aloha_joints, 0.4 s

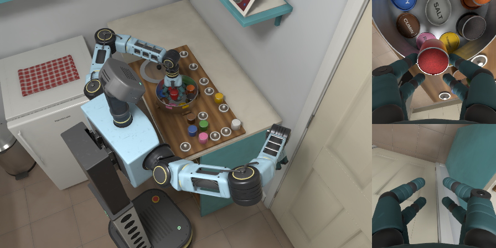R joints -35 122 21 101 -69 63 113, 482 -379 149, 10 0 -99, 0 100 0, 26, tips 19 -21 131, 19 21 131, -19 21 131, -19 -21 131. L joints 104 56 -107 118 -81 80 20, 407 186 132, -6 -7 -100, 77 -63 0, 42, tips 19 28 131, 19 -30 132, -19 -23 130, -19 23 130. Torso joints 753. Base. Camera -180 -681 1337, 35 47 -81, 77 -64 -4
[1.808, 0.979, -1.864, 2.053, -1.416, 1.395, 0.350, 0.37, 0.019, 0.028, 0.131, 0.019, -0.030, 0.132, -0.019, -0.023, 0.130, -0.019, 0.023, 0.130, -0.617, 2.128, 0.371, 1.765, -1.209, 1.096, 1.973, 0.24, 0.019, -0.021, 0.131, 0.019, 0.021, 0.131, -0.019, 0.021, 0.131, -0.019, -0.021, 0.131, 0.753, 0.000, 0.000, 0.000]

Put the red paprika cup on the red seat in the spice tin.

[1.802, 1.071, -1.911, 1.793, -1.416, 1.389, 0.351, 0.24, 0.019, 0.024, 0.131, 0.019, -0.024, 0.131, -0.019, -0.023, 0.130, -0.019, 0.023, 0.130, -0.621, 2.129, 0.370, 1.765, -1.211, 1.093, 1.974, 0.23, 0.019, -0.021, 0.130, 0.019, 0.021, 0.130, -0.019, 0.021, 0.130, -0.019, -0.021, 0.130, 0.754, 0.000, 0.000, 0.000]
